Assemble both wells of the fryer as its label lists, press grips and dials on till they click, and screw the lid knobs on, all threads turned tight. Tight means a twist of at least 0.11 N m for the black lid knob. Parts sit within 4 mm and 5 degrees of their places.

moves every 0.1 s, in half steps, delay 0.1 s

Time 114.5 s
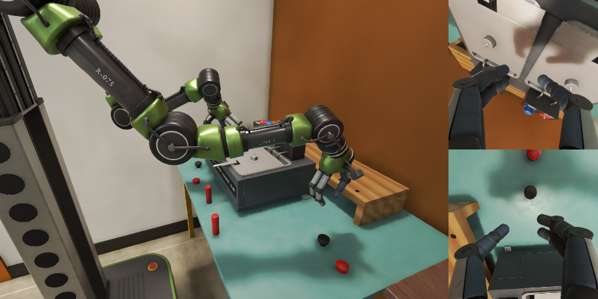C526 R573606384498600500406498466043t500469646i512529647m488530647e471552375 L510588466559581497451539578043t500531645i512471647m488471647e407564469

R510576386498534500500 L448518475447448479500
R509578390498534500500 L451516478445448487500
R507574402498530500500 L453514479444448495500
R505562423498524500500 L453514481442448503500
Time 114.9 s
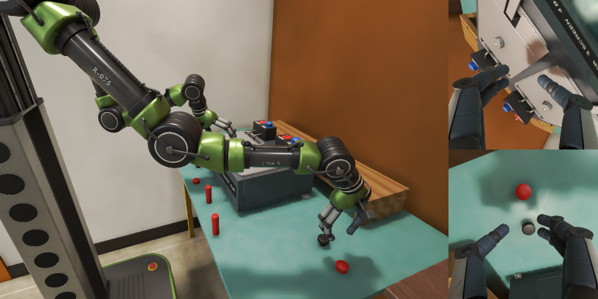C526 R575620365497600500401497486043t500469646i512529647m488530647e473550368 L501591461570571493438565544043t500531645i512471647m488471647e394568471

R502548449498516500500 L453514479442448507500
R501526476 L453514479443450509500
R498510491498504498500 L453514481445448512500
L455514481446448518500
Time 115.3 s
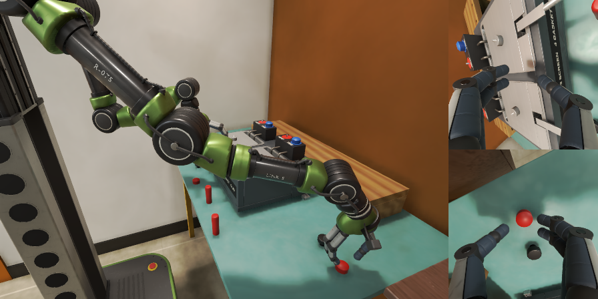C526 R576628356497600500400497495043t500469646i512529647m488530647e477546364 L493593457570571491429570499043t500531645i512471647m488471647e386569473

L457514481448448525500
L460516484453448530500
L462520486457446532500
L463526493462444535500
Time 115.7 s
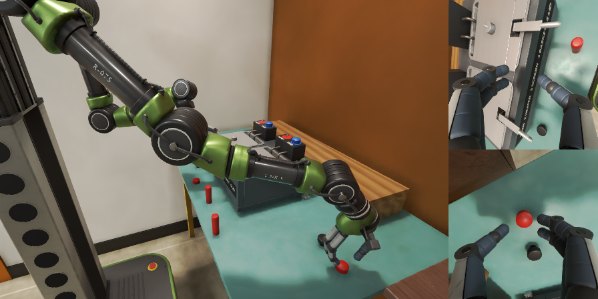C526 R576628356497600500400497496043t500469646i512529647m488530647e477546364 L486596454562578490427553457043t500531645i512471647m488471647e382569474

L460536498468444541500
L458550508477446544500
L458564518484448550500
L459574524490446551500
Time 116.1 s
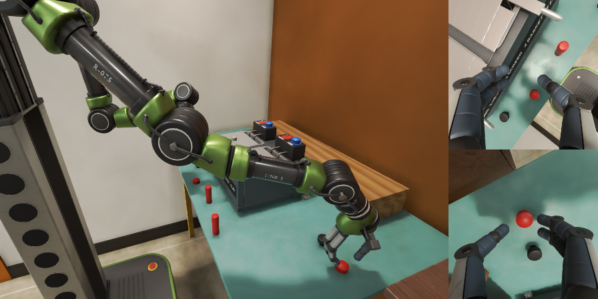C526 R576628356497600500400497496043t500469646i512529647m488530647e477546364 L480602454547588492435529429043t500531645i512471647m488471647e381569474

L460578529494448552500
L457586532500454551500
L457588532503464547500
L462580527503478537500
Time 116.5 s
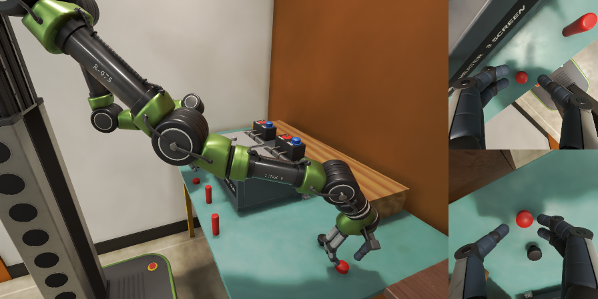C526 R576628356497600500400497496043t500469646i512529647m488530647e477546364 L472618459515599500457506410043t500531645i512471647m488471647e384569475

L471562521504490523500
L484536511502498511500
hold
hold
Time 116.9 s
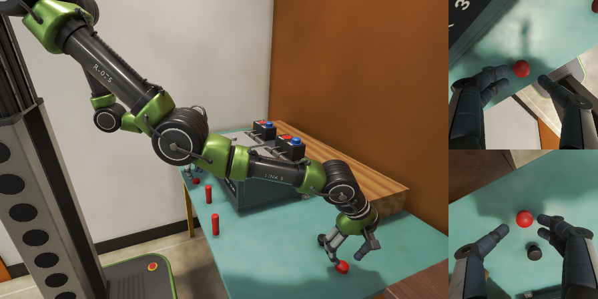C526 R576628356497600500400497496043t500469646i512529647m488530647e477546364 L467628462501600502463502407043t500531645i512471647m488471647e386569475

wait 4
R498496502 L499500504
hold
hold
hold
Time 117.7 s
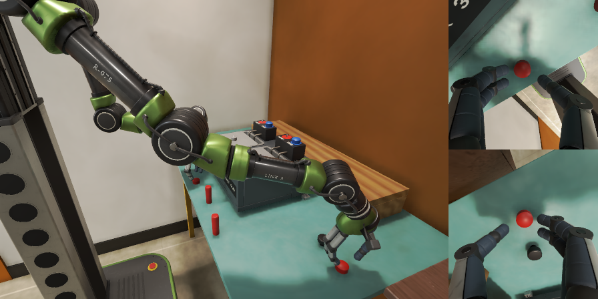C526 R576628356497600500400497496043t500469646i512529647m488530647e477546364 L467628463501600502463502407043t500531645i512471647m488471647e386569475

R498514502 L498516500
R498530502t500504500i500495500m500495500 L498532500t500496500i500505500m500504500
R497540504t500505500 L498540502t500495500m500505500
R496536501t500505500i500494500m500495500 L498536502502500500500t500495500i500505500m500505500
R496520501t500505500i500494500m500494500 L498522502t500495500i500505500m500505500
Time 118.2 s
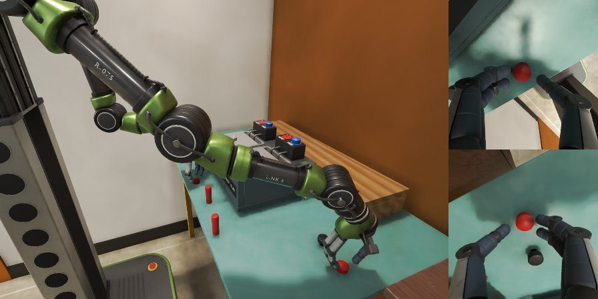C526 R576633356497600500400497496037t500472646i512526647m488526647e479544364 L467633462501600502463502407037t500528645i512474647m488473647e387569475

R496508501t500505500i500495500m500495500 Lt500495500i500505500m500505500
Rt500505500i500494500m500494500 Lt500495500i500505500m500505500
Rt500505500i500494500m500494500 Lt500495500i500505500m500505500
Rt500503499i500497499m500497499 Lt500501500i500501500m500505500
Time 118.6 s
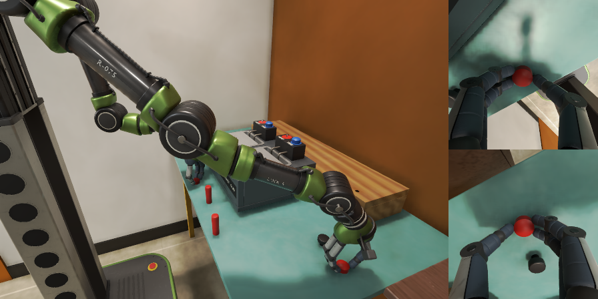C526 R576636356497600500400497496026t500477646i512521647m488521647e481542364 L467635463501600503463503407027t500523645i512479647m488479647e387569475

Rt500510496i500493497m500493497 Lt500496499i500503499m500503499
Rt500516493i500489495m500489495 Lt500489496i500508497m500507497
R498494502t500518493i500487495m500487495 L498496502t500482493i500512495m500511495
R496480507502498500500 L498476500498498500500t500483493i500513495m500512495
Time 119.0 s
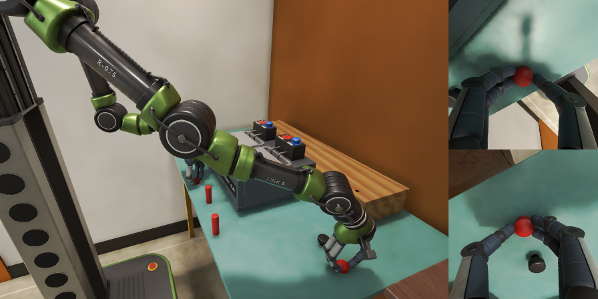C526 R576636356497600500400497496023t500479645i512519646m488520646e481542364 L467635463501600503463503407024t500522645i512480647m488480647e387569475

R495462517502496500500t500516494m500486495 L498450500498494500500m500513496
R488442540500490500500 L496418497500482500500i500514496
R483432564500484500500 L497394495500472500500
R481422586500480500500 L499378496499466496500
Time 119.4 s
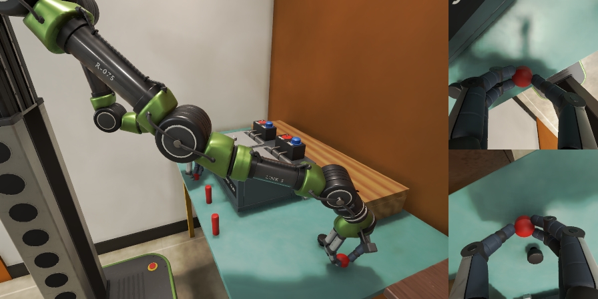C526 R575631359497600500400497494022t500480645i512519646m488520646e477546365 L467628462501600502466503406022t500520644i512481646m488481646e386569475

R480420600500476500500 L504374499498464489500
R481420606500476500500 L520380512498458491500
R482424611500474500500 L538392524497456495500
R484426613500476502500 L563412541498458498500
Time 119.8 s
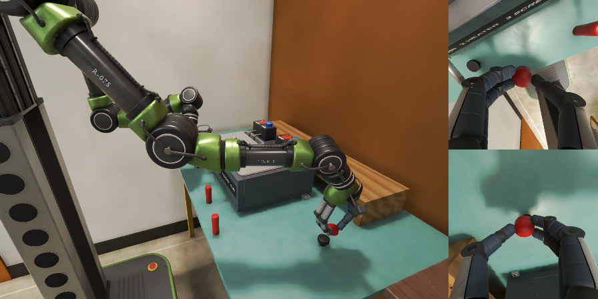C526 R573619372498600500402498482022t500480645i512519646m488520646e470552371 L468610462504600502484503401022t500520644i512480647m488481646e383569475

R486428615500474502500 L583432553498466500500
R484428615500476502500 L596450564500472500500
R484428615500474500500 L601460569500476500500
R484428615502476500500 L602466571502482500500
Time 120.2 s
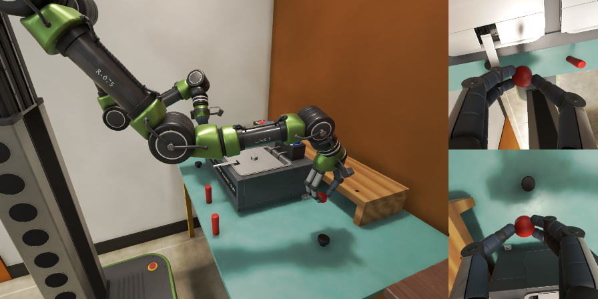C526 R570605394497600498406497466022t500480645i512519646m488520646e469552378 L481594470505600502510502400022t500520644i512480647m488481646e396568477

R484428615502474500500 L602468573
R484428615502476500500 L604470571501490504500
R484430615500474500500 L604470571500486508500
R484430615500476500500 L604468571500486508500
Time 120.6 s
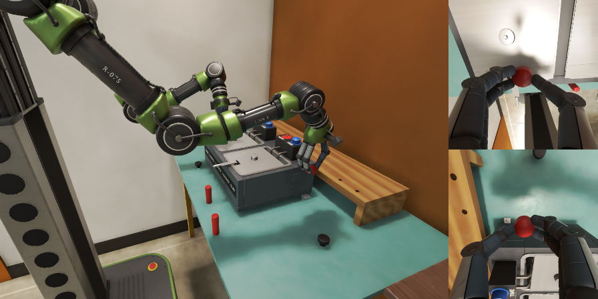C526 R568593414497600498412497452022t500480645i512519646m488520646e471550385 L500589482503600503518502402022t500520644i512480647m488481646e414561482

R484432615500474500500 L602468571499488504500
R483438619500474500500 L602468571500488500500
R480450622500474502500 L602468571500482498500
R479466626500474502500 L602468571502478498500
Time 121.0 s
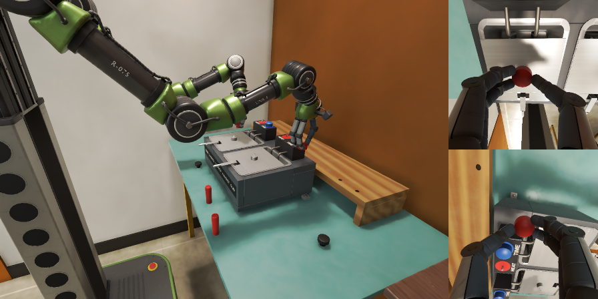C526 R566583432498600498419497441022t500480645i512519646m488520646e474545394 L516585493498600502525503403022t500520644i512480647m488481646e433550489

R479482626502474500500 L601470569502476498500
R479494616502476500500 L592474563502478498500
R480502600502480500500 L577482554500482498500
R486510571500486500500 L554498535500488498500
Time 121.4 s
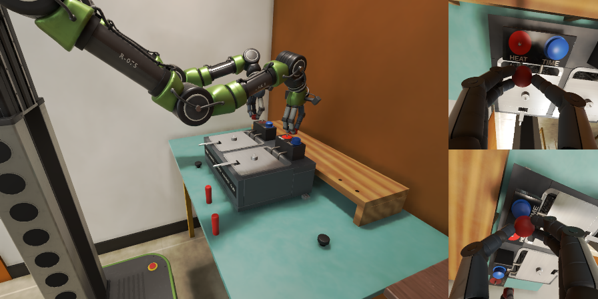C526 R563578456497600497431496428022t500480645i512519646m488520646e477539404 L536579507498600503539503408022t500520644i512480647m488481646e448533496

R490516541500492500500 L531512518500492498500
R495514517 L511514506t500486495i500514494
R495508503
hold
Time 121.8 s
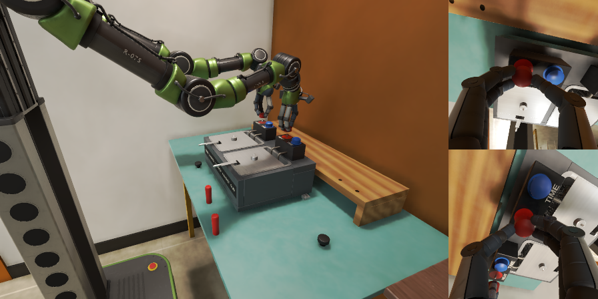C526 R561580466497600497436496423022t500480645i512519646m488520646e477535409 L544580512498600502544503410022t500520644i512481647m488481646e454523499

L496500497500500498500
hold
hold
hold
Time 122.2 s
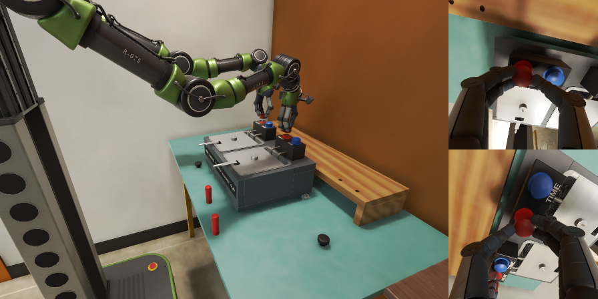C526 R561581466497600497436496423022t500480645i512519646m488520646e477535409 L544581512498600503544503410022t500520644i512481646m488481646e454523499

Rt500515495i500486495
L494496497
R497498495 L495496495
hold
hold
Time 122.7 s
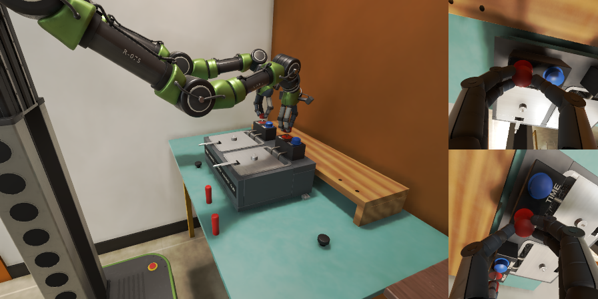C526 R561581466497600497436496423022t500480645i512519646m488520646e477535409 L544581512499600503544503410022t500520644i512481646m488481646e454524499

hold
R498502500500500498500 L496500499502500500500
R498508498 L496502501
R498512498 L496506499
R498512498 L496510499
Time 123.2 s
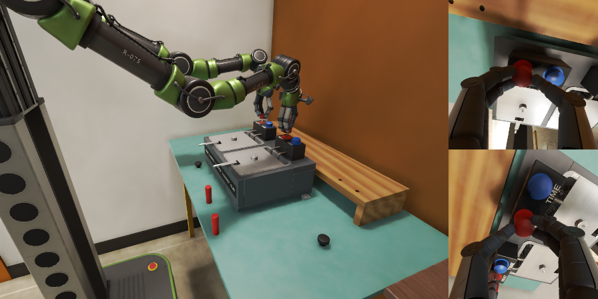C526 R561581466498600497436496423022t500480645i512519646m488520646e477536409 L544581512498600503544504410022t500520644i512481646m488481646e454524499

R498512500 L496512499
R498512500 L496512499
R498514500 L496512499
R498514498 L496514497
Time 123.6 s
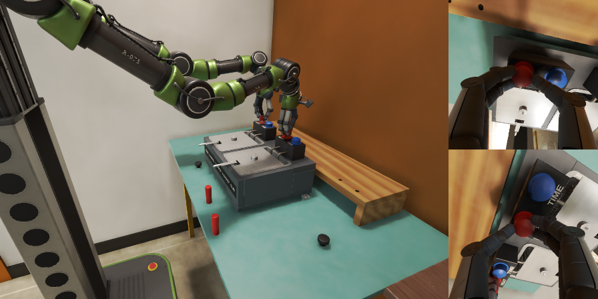C526 R561584466498600497436497423022t500480645i512519646m488520646e477536409 L544583512498600503544504410022t500520644i512481646m488481646e454524499

R498512498
Li500514496m500514495
R498500500
L496498499
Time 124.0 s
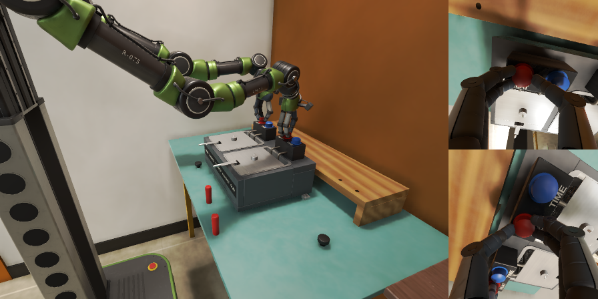C526 R561586466498600497436496423022t500480645i512519646m488520646e477536409 L544586512498600503544504410022t500520644i512481646m488481646e454524499

hold
hold
hold
Rt500508498i500493498m500493498 Lt500493498i500507498m500507498
Rt500499500i500499500m500499500 Lt500499500i500501500m500501500
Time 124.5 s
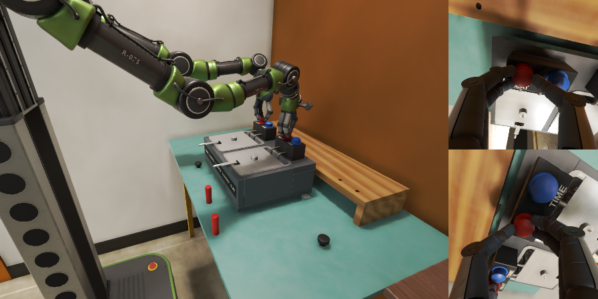C526 R561586466498600497436497423022t500480645i512519646m488520646e477536409 L544586512498600503544504410022t500520644i512481647m488481646e454523499

Rt500499500i500501500m500501500 Lt500501500i500498500m500498500
Rt500497500i500502500m500503500 Lt500502500i500497500m500497500
Rt500497500i500503500m500504500 Lt500503500i500496500m500496500
Rt500494500i500506500m500505500 Lt500506500i500494500m500494500
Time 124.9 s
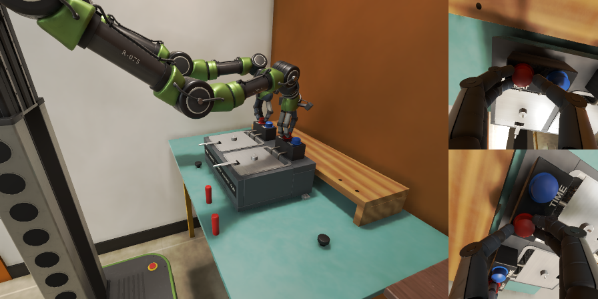C526 R561586466498600497436497423027t500478645i512521647m488522647e477536409 L544586512498600503544504410027t500522645i512478647m488479647e454523499

Ri500507500m500504500
Ri500504500
hold
hold
Lt500500501
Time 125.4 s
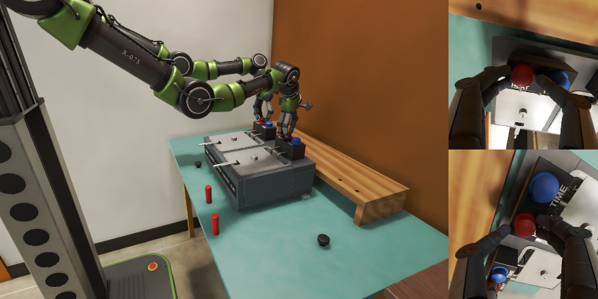C526 R561586466498600497436497423038t500472645i512527647m488527647e477536409 L544586512498600503544504410038t500528645i512473647m488473647e454524499

hold
R498496498 L496496497
hold
R496488497502500498500 L496490499
R496480497 L496482499
R494472497502500498500t500508500i500491500m500492500 L496474501498500500500t500491500i500509500m500509500
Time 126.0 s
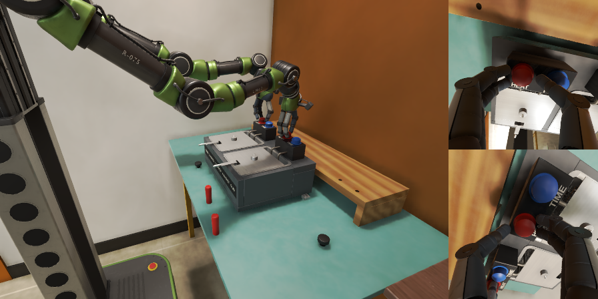C526 R561585466499600498436497423038t500472645i512527647m488527647e477536408 L544585512498600503544504410038t500528646i512473647m488473647e454524499

R494472497504498499500t500511500i500488500m500488500 L494472501496500497500t500487500i500513500m500512500
R496476497t500511500i500488500m500488500 L496478501494500497500t500487500i500513500m500512500
R496486497504500499500t500501500i500498500m500499500 Lt500496499i500503499m500503499
R498494500502500498500t500506498i500494498m500495498 Lt500491497i500507498m500507498
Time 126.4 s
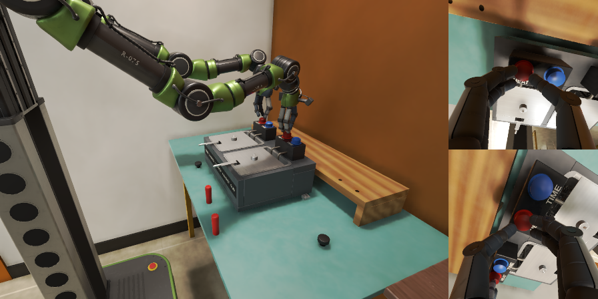C526 R561581466499600500436499423017t500482645i512516647m488516647e476538408 L543581512499600501544501410015t500516646i512484647m488484647e453524500

Rt500504500i500496500m500496500 L496500499t500497499i500502499m500502499
R498502498t500503501 Lt500492497i500507498m500506498
R498504498t500502502 L496504497t500489495i500509497m500509497
R496508497t500505499i500496499m500496499 L496506497t500502501i500500501m500500501
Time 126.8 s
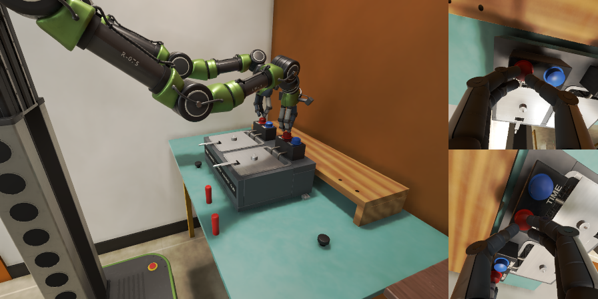C526 R561581466500600501436500423011t500485645i512513647m488513647e476538407 L544581512499600501544501410004t500509643i512489645m488488645e453524500

R498510500t500501500i500499500m500499500 L496510497t500502501i500499501m500499501
R498512500 L496512499t500508504i500496502m500497502
R498514500 L496514499
R498520500i500501500 L496520499t500504502i500498501m500499501
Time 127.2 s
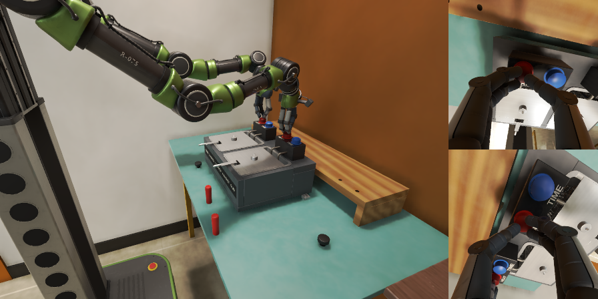C526 R561583465500600501436500423008t500487645i512512647m488512647e476538407 L544582512500600501544501410004t500511644i512490645m488489646e453524500

R498524500 L496526497t500503501i500497502
R500526500t500501500 L496528497m500499501
Ri500499500 Lt500502501i500496502
Rm500498500 L496526497498500502500i500495503
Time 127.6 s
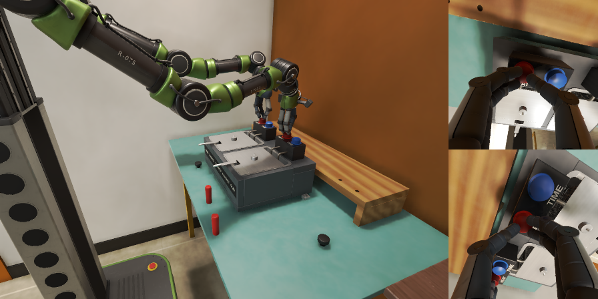C526 R561583465501600501436501423010t500486645i512513646m488514647e476538407 L543583512501600501544501410007t500513645i512490645m488489646e454523500

Rm500497500 Lt500500501i500496502
Ri500498500 Lt500495498i500500501m500502500
Rm500496500
R498514500t500493500i500504500m500503500 L494514497t500496498m500501500
R496494497t500492500i500505500m500504500 L495496495t500500499i500497501m500498500
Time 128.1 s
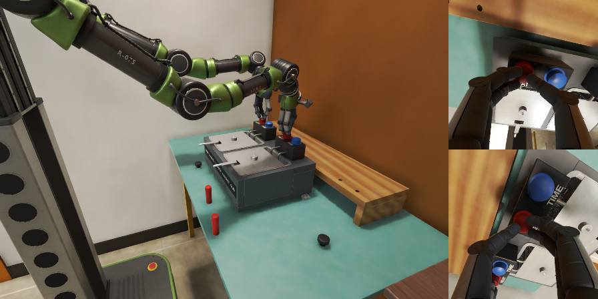C526 R561583465500600501436501423010t500487645i512514646m488514647e476537408 L543583512501600501545501410007t500513645i512490645m488489645e454522500

R488478489t500489500i500509500m500508500 L485480483498506502500t500507500i500490502m500492501
R473466472t500489500i500514500m500513500 L470470466496514499500t500514501i500484502m500485501
R449466447500498498500t500493500i500509500m500509500 L446468441497524495500t500513501i500484501
R427482425500498500500t500497500i500505500 L427480416498532491500i500491500
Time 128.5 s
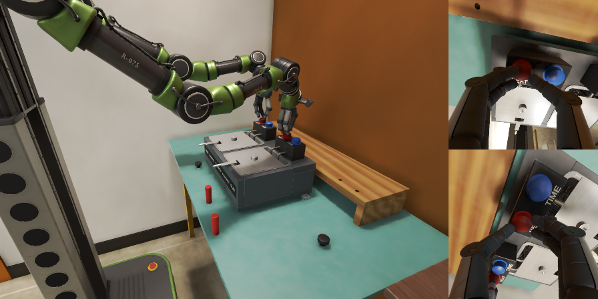C526 R560582464500600500436500423028t500476645i512522646m488521646e475540406 L543581510500600500542500409020t500519645i512482646m488482646e452527499

R416502410498496500500 L416498400498538491500m500497500
R413516405498496502500 L414510396496540491500
R415526406 L416516396496538491500
R414528408497496504500 L416520396496534491500
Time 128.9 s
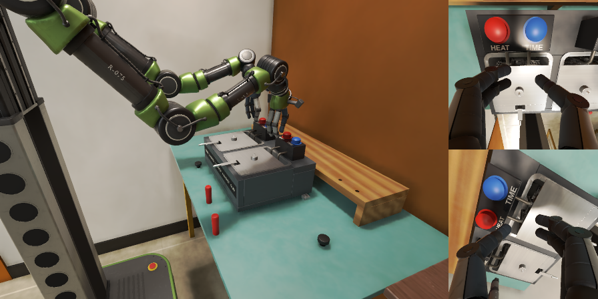C526 R547580450501600500438500422036t500473645i512526646m488526646e463552397 L529579495505600498522497403036t500527646i512474646m488474647e441543492

R413528405 L414520396496530489500
R411524405497496504500 L413518395498526489500
R411524405 L413516395498526489500
R413524405498496502500 L413516395500526490500
